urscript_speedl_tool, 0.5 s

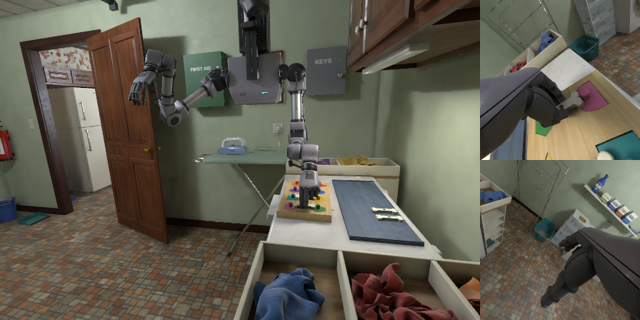R -396 -27 1097, 0 100 0, -25 0 -97, 96, tips 15 -12 123, 26 105 124, 5 106 125, -16 106 122, -40 102 103. L 240 410 929, -5 100 -4, 28 5 96, 11, tips 15 -33 124, 21 -59 126, 5 -59 124, -12 -43 56, -28 -40 50. Base. Camera 460, -1 22 97, 100 5 0

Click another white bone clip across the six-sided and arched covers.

speedl(in_tool([0.000, 0.000, 0.000, 0.00, 0.00, 0.00]), a=5) # right
rq_move(0) # right
set_thumb([0.000, 0.000, 0.000]) # right
set_index([0.000, 0.000, 0.000]) # right
set_middle([0.000, 0.000, 0.000]) # right
set_ring([0.000, 0.000, 0.000]) # right
set_little([0.000, 0.000, 0.000]) # right
speedl(in_tool([0.001, -0.009, -0.015, 0.00, 0.00, 0.01]), a=5) # left
rq_move(255) # left
set_thumb([-0.010, 0.056, 0.035]) # left
set_index([0.002, -0.034, 0.018]) # left
set_middle([0.000, -0.024, 0.015]) # left
set_ring([0.000, 0.000, 0.000]) # left
set_little([0.000, 0.000, 0.000]) # left
set_base([0.000, 0.000, 0.000])
